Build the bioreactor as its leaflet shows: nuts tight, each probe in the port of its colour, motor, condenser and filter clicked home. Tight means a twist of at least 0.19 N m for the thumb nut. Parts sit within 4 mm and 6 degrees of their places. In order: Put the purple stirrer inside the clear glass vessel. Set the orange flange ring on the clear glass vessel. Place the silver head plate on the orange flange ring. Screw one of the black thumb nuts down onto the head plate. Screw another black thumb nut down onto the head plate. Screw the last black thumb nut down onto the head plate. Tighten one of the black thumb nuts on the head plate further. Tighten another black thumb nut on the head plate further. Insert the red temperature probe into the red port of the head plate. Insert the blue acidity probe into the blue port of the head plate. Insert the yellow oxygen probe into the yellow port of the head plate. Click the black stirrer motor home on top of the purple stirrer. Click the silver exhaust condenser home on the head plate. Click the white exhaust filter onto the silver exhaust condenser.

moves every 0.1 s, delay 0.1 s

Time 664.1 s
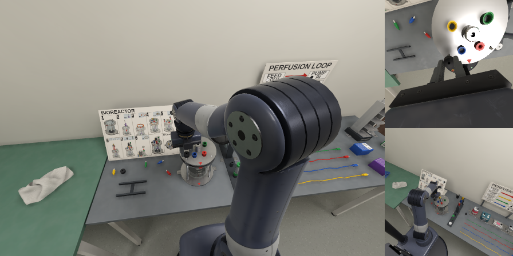C544 R494631351500600500598500522024e524527285 E493544

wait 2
R500504500
R500508501
R500509500
R501508500
R501507500
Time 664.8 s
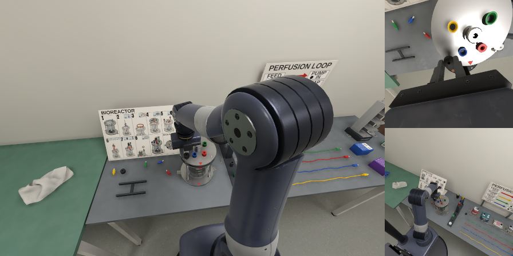C544 R493634351500600500598500522024e524528287 E493544

R501507500
hold
hold
R501502499500517500500
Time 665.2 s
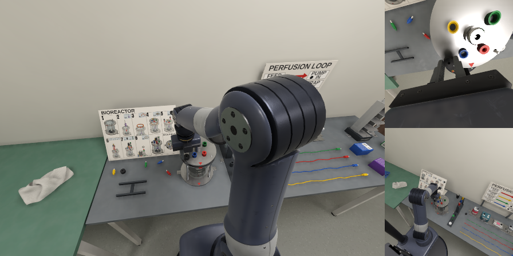C544 R493636351500600500598500522024e523528288 E493544

R501502499500535500500
R501502499500547500500
R500502499500554500500
R500502499500556500500
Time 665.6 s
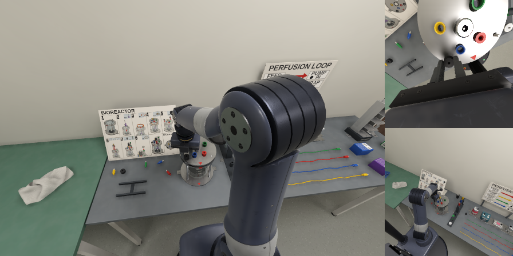C544 R494636351500600500598500479024e523528288 E493544

R500502499500556500500
R500502499500556500500
R500502500500557500500
R500502500500556500500
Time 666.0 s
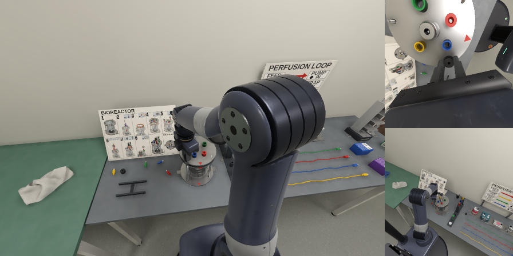C544 R494636351500600500550500413024e523528288 E493544

R500502500500556500500
R500502500500557500500
R500502500500557500500
R500502500500556500500
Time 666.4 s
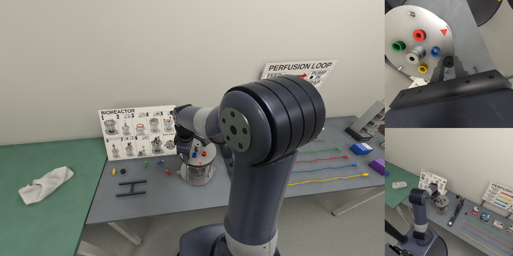C544 R494636351500600500469500405024e523528289 E493544

R500502500500556500500
R500502500500556500500
R500502500500556500500
R500502500500557500500
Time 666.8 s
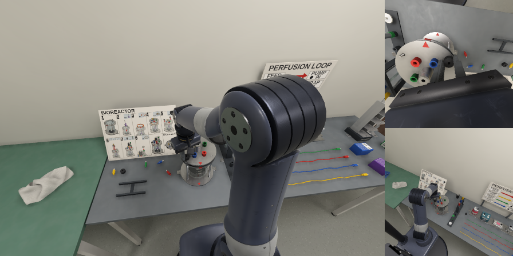C544 R494636351500600500409500459024e523528288 E493544

R500502500500557500500
R500502500500557500500
R501502500500556500500
R501502500500556500500
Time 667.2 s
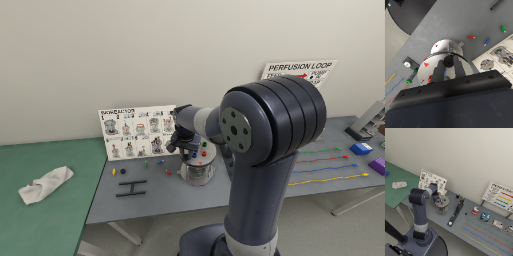C544 R493636351500600500409500541024e523528288 E493544

R501502500500556500500
R501502500500556500500
R501502500499557500500
R501502500499556500500
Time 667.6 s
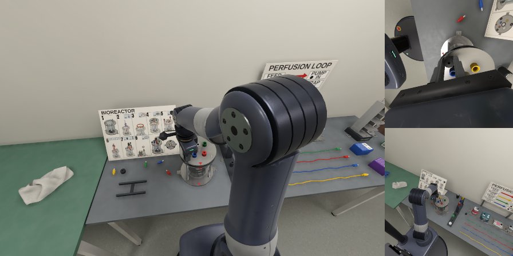C544 R493636351500600501469499595024e523528288 E493544

R501502500500556500500
R501502500500554500500
R501502500499550500500
R501502500499539500500
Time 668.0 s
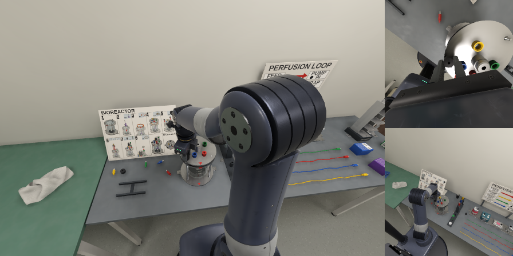C544 R493636351500600501548500587024e523528288 E493544

R501502500500526500510
R501502499500513500507
R501500499
R501496500
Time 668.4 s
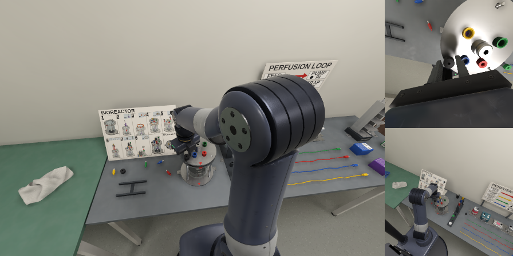C544 R493637351500600501580500561031e523528288 E493544

R501493500500497500500
R501495499500477500500
R500498499500456500500
R500500500500446500500
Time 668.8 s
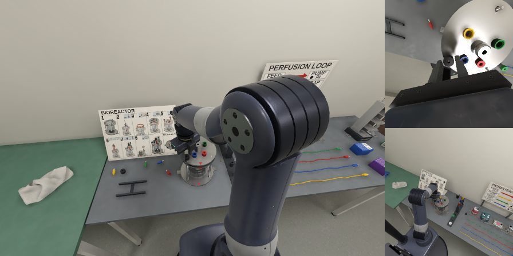C544 R494635351500600500571500571031e523528288 E493544

R501500500500444500500
R501500500500444500500
R501500500500444500500
R501500500499444500500
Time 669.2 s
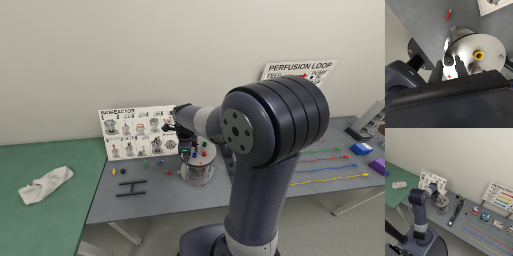C544 R494635351500600501497499600031e523528288 E493544

R501499499499445500500
R500499499500445500500
R500499499500444501500
R501500500500444501500
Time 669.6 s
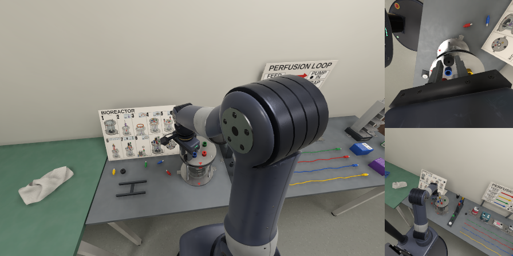C544 R493635351500600500423500564031e523528288 E493544

R501500500500445500500
R501500500500445500500
R501500500500444500500
R501499500500444500500
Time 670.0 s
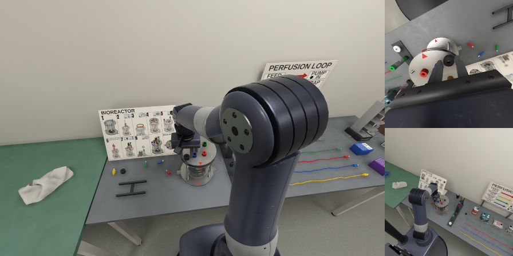C544 R494635351500600500403500476031e523528288 E493544

R501499499500444500500
R501500499500445500500
R501500500500445500500
R500500500500444500500
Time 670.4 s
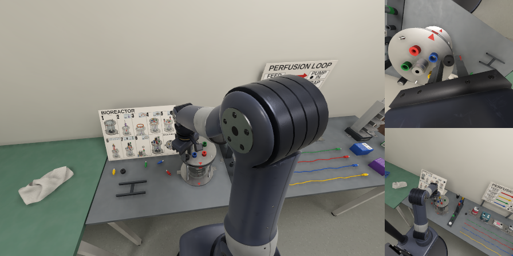C544 R494635351500600500444500417031e523528288 E493544

R500499500500444501500
R501499499500445501500
R501499499501445500500
R501500500501444500500
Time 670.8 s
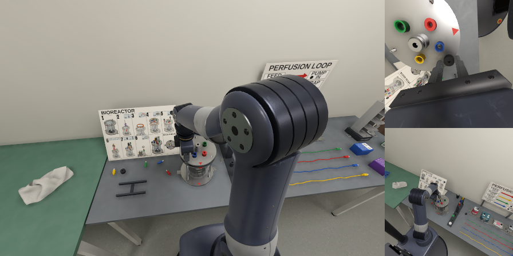C544 R493635351500600500524500403031e523528288 E493544

R501500500500444500500
R501500500500444500500
R501500499500444500500
R501500499500444500500
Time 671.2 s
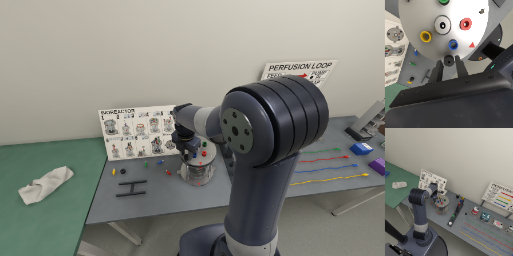C544 R494635351500600500593500463031e523528288 E493544

R500499500500448500500
R500499500500468500500
R501500500500488500500
hold
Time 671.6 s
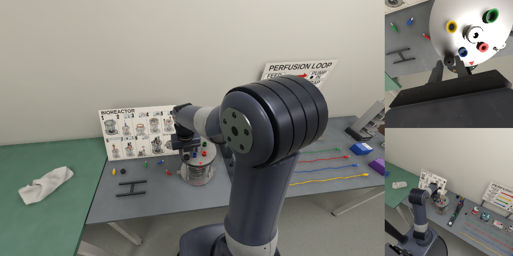C544 R493635351500600500598500521031e523528288 E493544

R501499499500501500469
hold
hold
hold
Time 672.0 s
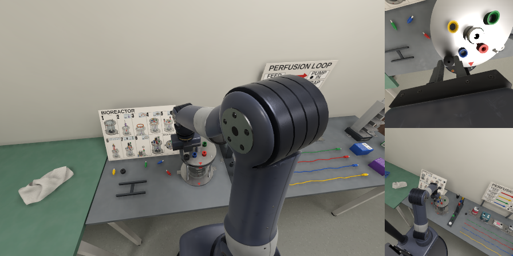C544 R494635351500600500598500522025e523528288 E493544

hold
hold
R500500500500517501500
R500500500500536501500
R500500500500547500500
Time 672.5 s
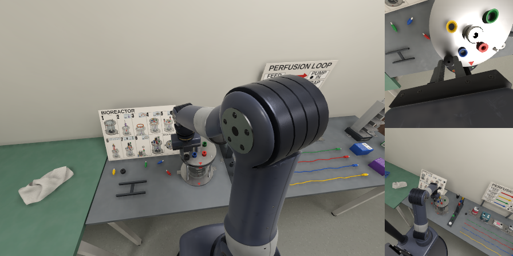C544 R494635351500600500600500504024e523528288 E493544

R500500500500552500500
R500500500500555500500
R500500500500556500500
R501500500500555500500
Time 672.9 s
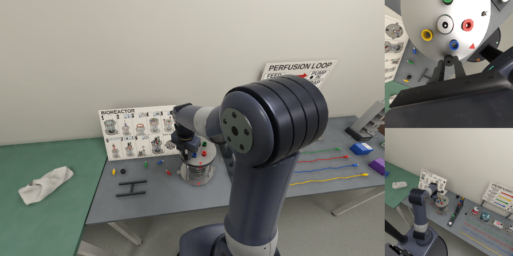C544 R493635351500600500580500440024e523528288 E493544

R501500500500556500500
R501500500500556500500
R500500500500555500500
R500500500500556500500
